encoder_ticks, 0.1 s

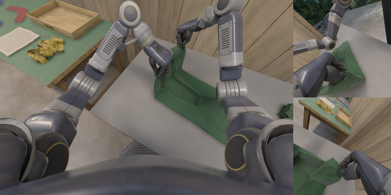R joints 24 64 -29 72 53 -95 -27, 610 -178 188, 1 0 -100, 70 72 1, 0, tips 15 39 125, 21 52 126, 6 51 126, -13 47 122, -27 49 109. L joints 5 64 -43 78 90 -103 -55, 415 -57 187, -5 -11 -99, 51 85 -12, 0, tips 15 -39 125, 21 -50 126, 3 -48 124, -13 -47 122, -28 -49 109. Torso joints 527. Base. Head 0 62. Camera 99 -1 569, 47 0 -88, 0 -100 0
2324,2776,1716,2867,2656,971,1743,0,15,39,125,21,52,126,6,51,126,-13,47,122,-27,49,109,2100,2776,1564,2932,3066,878,1418,0,15,-39,125,21,-50,126,3,-48,124,-13,-47,122,-28,-49,109,527,0,0,2048,2049,2753

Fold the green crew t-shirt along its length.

2339,2786,1719,2881,2669,947,1748,1,20,78,104,19,29,115,5,40,119,-13,47,122,-27,49,109,2087,2785,1575,2938,3077,881,1441,0,20,-79,103,18,-27,115,5,-40,120,-13,-47,122,-28,-49,109,526,0,0,2048,2049,2753
